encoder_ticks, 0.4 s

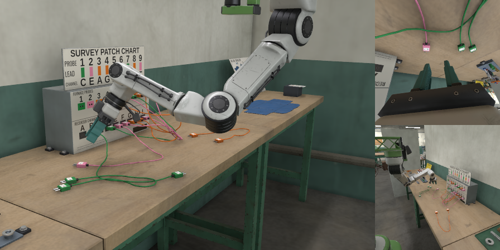R joints -75 47 62 91 -21 -84 -41, 847 353 114, 38 42 -82, -75 67 0, 34. Torso joints 532. Base. Camera -16 1195 449, 50 -83 -24, -86 -52 2
1190,2585,2757,3081,1813,1090,1584,34,532,0,0,2048

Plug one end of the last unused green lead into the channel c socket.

1163,2571,2733,2972,1873,1145,1534,34,532,0,0,2048
